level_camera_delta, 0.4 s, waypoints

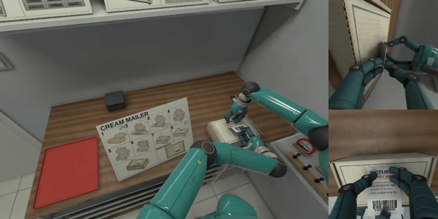R 390 675 502, 0 100 0, 96 0 28, 26, tips 0 -22 145, 12 21 146, -12 21 146. L 411 654 418, -6 37 93, -15 -92 36, 0, tips 0 10 146, 12 -6 146, -12 -7 147. Base. Camera 1605, 1 76 65, 100 -1 0

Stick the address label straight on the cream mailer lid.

R500508500500500499502t500499501i500502501m500499500 L500498502489500496517t500509500i500489500m500487500 B500500500
